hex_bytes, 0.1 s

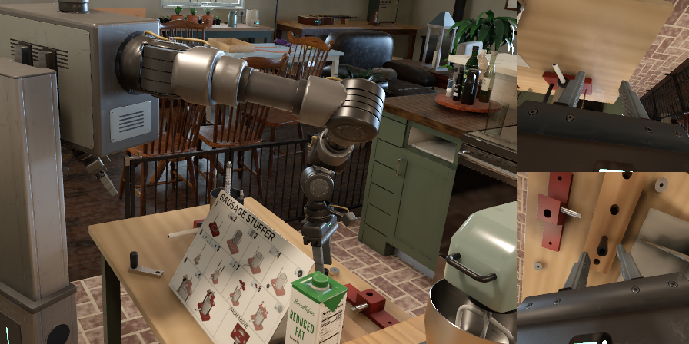R 208 688 1194, 18 98 -9, -46 0 -89, 44. L -401 678 1556, 45 87 21, -43 0 90, 56. Base. Camera 852, 2 36 93, 100 -7 0

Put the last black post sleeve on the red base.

8028058808008008009AB8008008008008008007EC800800800
